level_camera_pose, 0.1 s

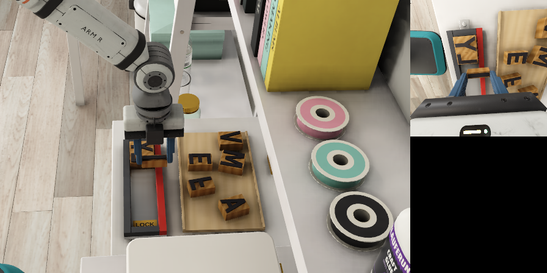R -50 825 785, 1 100 0, 99 -1 12, 50. Camera 893, 4 70 72, 100 -6 0
R488706446501600500599499512050

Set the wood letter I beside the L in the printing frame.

R482707447501600500599499511040
